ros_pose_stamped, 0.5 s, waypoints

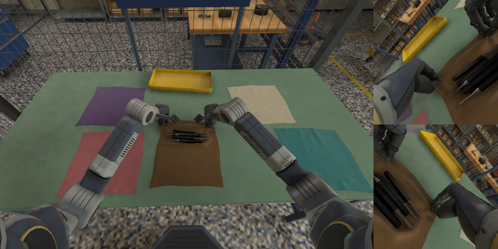R 563 -98 871, 3 1 -100, 97 26 3, 0, tips 16 38 125, 22 48 125, 7 47 125, -13 47 122, -28 49 109. L 563 97 872, 3 -1 -100, -97 26 -3, 0, tips 14 -46 122, 22 -50 125, 3 -46 125, -12 -47 121, -28 -49 109. Base. Head 0 52. Camera 109 0 1453, 61 0 -79, 0 -100 0
right_pose: {position: {x: 0.5635, y: -0.0984, z: 0.8709}, orientation: {x: 0.609, y: 0.793, z: 0.012, w: 0.007}}
right_gripper: {position: 0.0000}
right_thumb: {thumb_x: 0.0161, thumb_y: 0.0383, thumb_z: 0.1248}
right_index: {index_x: 0.0221, index_y: 0.0483, index_z: 0.1250}
right_middle: {middle_x: 0.0072, middle_y: 0.0472, middle_z: 0.1255}
right_ring: {ring_x: -0.0126, ring_y: 0.0474, ring_z: 0.1219}
right_little: {little_x: -0.0279, little_y: 0.0487, little_z: 0.1092}
left_pose: {position: {x: 0.5631, y: 0.0967, z: 0.8715}, orientation: {x: -0.609, y: 0.793, z: -0.015, w: 0.010}}
left_gripper: {position: 0.0000}
left_thumb: {thumb_x: 0.0139, thumb_y: -0.0460, thumb_z: 0.1221}
left_index: {index_x: 0.0220, index_y: -0.0496, index_z: 0.1255}
left_middle: {middle_x: 0.0025, middle_y: -0.0460, middle_z: 0.1248}
left_ring: {ring_x: -0.0124, ring_y: -0.0467, ring_z: 0.1214}
left_little: {little_x: -0.0278, little_y: -0.0487, little_z: 0.1095}
base: {forward: 0.0000, left: 0.0000, turn_left: 0.000}
head: {pan: -0.001, tilt: 0.909}

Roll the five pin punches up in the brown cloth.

right_pose: {position: {x: 0.5609, y: -0.0988, z: 0.8858}, orientation: {x: 0.609, y: 0.793, z: 0.012, w: 0.008}}
right_gripper: {position: 0.0005}
right_thumb: {thumb_x: 0.0188, thumb_y: 0.0709, thumb_z: 0.1090}
right_index: {index_x: 0.0185, index_y: 0.0307, index_z: 0.1171}
right_middle: {middle_x: 0.0052, middle_y: 0.0386, middle_z: 0.1202}
right_ring: {ring_x: -0.0126, ring_y: 0.0473, ring_z: 0.1219}
left_pose: {position: {x: 0.5612, y: 0.0970, z: 0.8867}, orientation: {x: -0.609, y: 0.793, z: -0.015, w: 0.010}}
left_thumb: {thumb_x: 0.0195, thumb_y: -0.0695, thumb_z: 0.1095}
left_index: {index_x: 0.0188, index_y: -0.0314, index_z: 0.1163}
left_middle: {middle_x: 0.0046, middle_y: -0.0384, middle_z: 0.1204}
left_ring: {ring_x: -0.0124, ring_y: -0.0473, ring_z: 0.1212}
left_little: {little_x: -0.0277, little_y: -0.0486, little_z: 0.1095}
base: {forward: 0.0001, left: 0.0000, turn_left: 0.000}
